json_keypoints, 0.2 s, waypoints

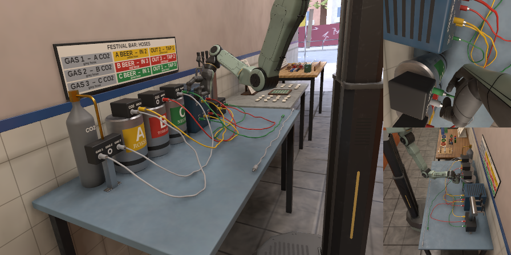R 579 -189 1060, 57 77 -26, -12 -24 -96, 7, tips 21 38 128, 24 73 130, 8 54 77, -14 51 68. Base. Camera 130 1064 1309, 32 -90 -31, -95 -31 -9
{"arm": {"points": [509.6, -281.8, 1091.6, 580.3, -185.7, 1072.8, 576.9, -192.1, 1046.8], "thumb": [20.9, 37.6, 127.8], "index": [24.3, 73.0, 130.4], "middle": [8.0, 54.3, 76.6], "ring": [-13.6, 51.1, 68.2]}, "base": [0.0, 0.0, 0.000]}

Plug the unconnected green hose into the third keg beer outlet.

{"arm": {"points": [508.0, -281.0, 1091.2, 578.6, -184.4, 1073.9, 574.9, -191.4, 1045.4], "thumb": [21.9, 36.6, 128.8], "index": [23.6, 77.7, 130.0], "middle": [8.0, 52.3, 85.6], "ring": [-13.6, 48.1, 76.2]}, "base": [0.3, 0.0, 0.000]}
